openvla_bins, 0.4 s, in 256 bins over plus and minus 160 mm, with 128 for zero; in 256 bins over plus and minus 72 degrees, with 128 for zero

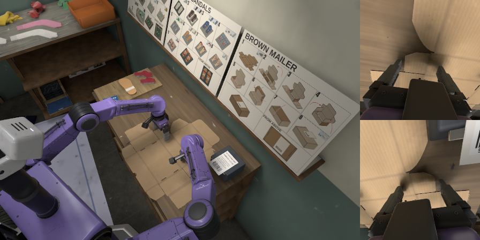R 45 221 1157, -2 59 81, 58 67 -47, 94. L -99 65 1285, 4 66 75, 58 60 -56, 94. Base. Camera 1884, -1 -62 -78

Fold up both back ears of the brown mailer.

124 126 134 128 128 128 255 132 134 127 128 128 128 255 128 128 128
